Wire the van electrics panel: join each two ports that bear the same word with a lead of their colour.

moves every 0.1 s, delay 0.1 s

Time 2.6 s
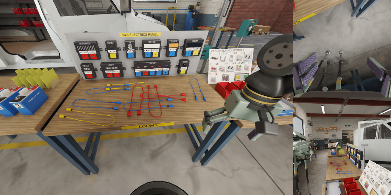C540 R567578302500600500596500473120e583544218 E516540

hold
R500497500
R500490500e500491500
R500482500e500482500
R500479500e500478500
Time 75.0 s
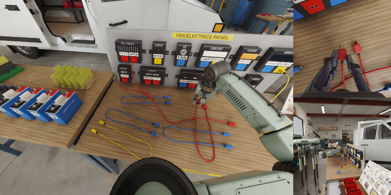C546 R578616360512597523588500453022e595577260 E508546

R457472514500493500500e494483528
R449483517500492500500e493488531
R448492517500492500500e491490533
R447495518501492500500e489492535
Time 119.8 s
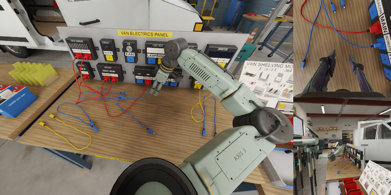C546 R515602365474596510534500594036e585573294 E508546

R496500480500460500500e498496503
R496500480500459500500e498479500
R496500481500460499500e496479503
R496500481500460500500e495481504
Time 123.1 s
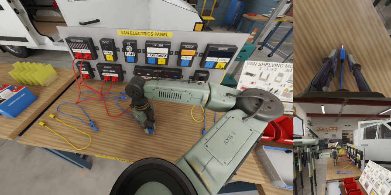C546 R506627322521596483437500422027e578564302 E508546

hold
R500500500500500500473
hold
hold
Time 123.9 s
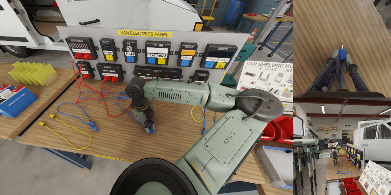C546 R506628322521596483437500422014e578564302 E508546

hold
hold
hold
R500487500500502500500
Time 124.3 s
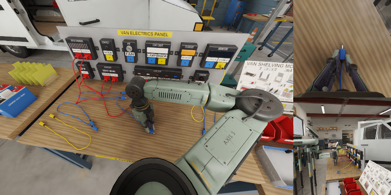C546 R506628322521596483437500422013e578564302 E508546

R501473501500505500500
R502463504500514500500e501479491
R503458507500523500500e502474487
R505454511500530500500e501472485
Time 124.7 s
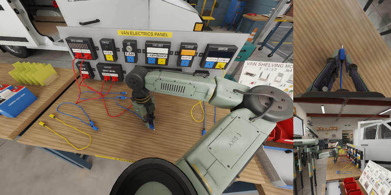C546 R506615323518597481426500433013e578559300 E508546

R506455513500533500500e500474484
R507457514500536500500e499473482
R508460514499537500500e499474481
R509462515499538500500e498474481
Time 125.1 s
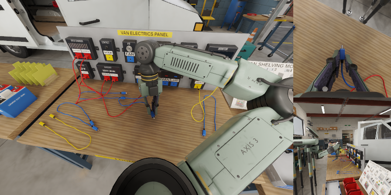C546 R509596329506597475403500477013e579547293 E508546

R510464515500537500500e500485485
R512467515500537500500e503494487
R517470515500539500500e505499487
R521475514500538499500e507500485
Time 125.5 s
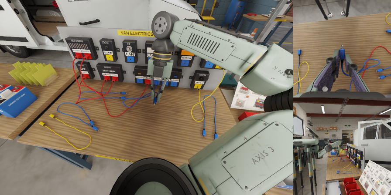C546 R514580335491596475406500534013e579540286 E508546

R525479515500538499500e506498482
R529484515500539500500e508503482
R531489514500539500500
R533494513500539500500
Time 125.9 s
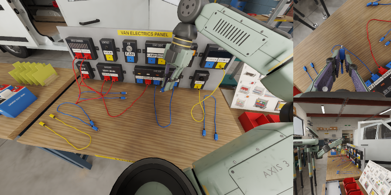C546 R525572342479596484441500580013e582540278 E508546

R533498512500539499500e509505479
R533500511500538499500e508505479
R533501511500538500500e506504480
R533500511500538500500e505504482
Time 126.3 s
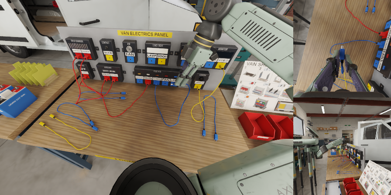C546 R540571347474596498496500600013e585542269 E508546

R534500511500538499500e504502483
R534500512500538499500e504505487
R535500512500539499500
R536500513500539500500e503505492
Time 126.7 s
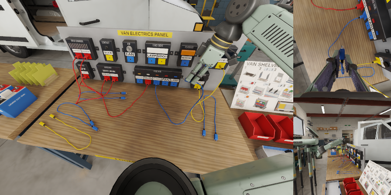C546 R555571352477597513551501586013e587543262 E508546

R537500513500539500500e502502494
R538501515501538499500e500500497
R539500516500537499500e500501503
R541500518500537499500
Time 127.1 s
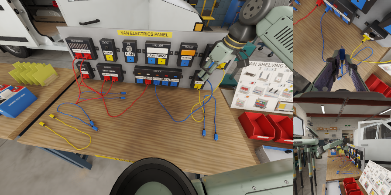C546 R572571358489597523590500543013e588544260 E508546

R540502522500534499500e498499514
R532505528501529499500e498505525
R522509534500524499500
R511508532500514499500
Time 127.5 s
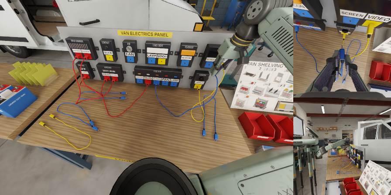C546 R586572367499597526600501500013e587545267 E508546

R504505526
R501502514
R500500505501500500500
hold
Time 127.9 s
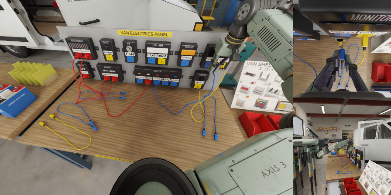C546 R590574378503597526599500488013e585546277 E508546

hold
hold
R501500507
R502500512500501500500
